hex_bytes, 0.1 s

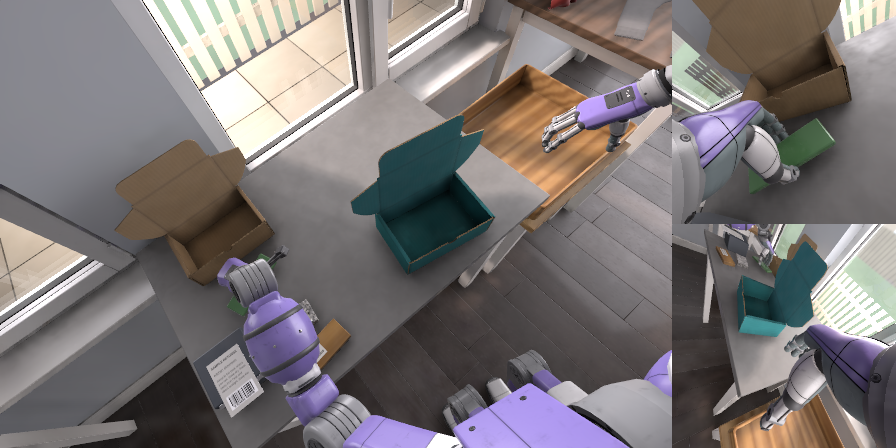R 422 632 459, 0 100 0, -99 0 14, 96, tips 15 -13 123, 21 105 124, 4 106 125, -13 107 121. L -314 760 238, 0 100 0, 87 0 -49, 45, tips 16 -17 124, 21 -76 125, 4 -76 125, -13 -76 121. Base. Camera 795, -13 89 44, 99 14 0

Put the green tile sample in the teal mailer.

8008008008008008000038008008008008008008008008008008008008007FD730800800800AFF800800800800800800800800800800800800800800800
